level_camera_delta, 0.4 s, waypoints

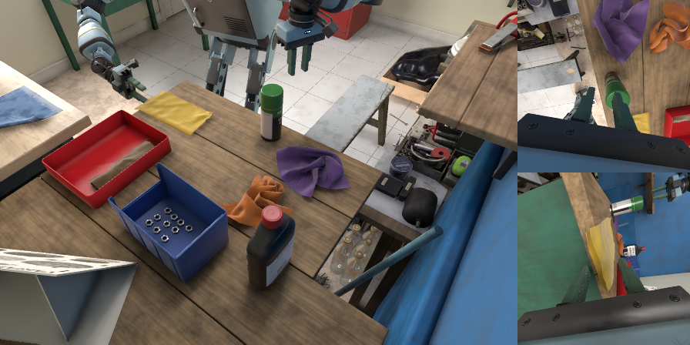R -420 743 1026, 80 14 -59, 11 -99 -9, 48. L 97 496 794, 0 100 -1, -88 -1 -48, 30. Base. Camera 750, -1 75 66, 100 1 0

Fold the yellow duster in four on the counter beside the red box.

R531507477499500499504 B500500500
